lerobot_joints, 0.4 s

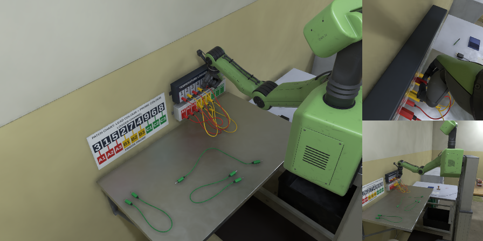R joints 51 16 58 -93 92, 689 -332 176, 34 40 -85, -5 -90 -44, 0, tips 18 36 105, 18 58 108, 6 45 62, -10 43 56. Torso joints 858. Base. Camera -60 646 1030, 53 -55 -65, -77 -64 -8
{"j1.pos": 50.6, "j2.pos": 16.0, "j3.pos": 58.3, "j4.pos": -93.5, "j5.pos": 91.6, "grip.pos": 0, "thumb_x.pos": 18.2, "thumb_y.pos": 36.4, "thumb_z.pos": 105.3, "index_x.pos": 18.3, "index_y.pos": 58.1, "index_z.pos": 107.7, "middle_x.pos": 6.2, "middle_y.pos": 44.8, "middle_z.pos": 62.4, "ring_x.pos": -10.4, "ring_y.pos": 43.0, "ring_z.pos": 55.6, "t1.pos": 858.1, "forward.pos": 0.0, "left.pos": 0.0, "turn_left.pos": 0.0}

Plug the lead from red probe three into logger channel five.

{"j1.pos": 50.3, "j2.pos": 16.0, "j3.pos": 58.8, "j4.pos": -93.7, "j5.pos": 91.6, "grip.pos": 4, "thumb_x.pos": 17.9, "thumb_y.pos": 33.2, "thumb_z.pos": 105.6, "index_x.pos": 18.2, "index_y.pos": 61.1, "index_z.pos": 108.1, "middle_x.pos": 6.2, "middle_y.pos": 44.8, "middle_z.pos": 62.5, "ring_x.pos": -10.4, "ring_y.pos": 42.9, "ring_z.pos": 55.6, "t1.pos": 858.0, "forward.pos": 0.0, "left.pos": 0.0, "turn_left.pos": 0.0}
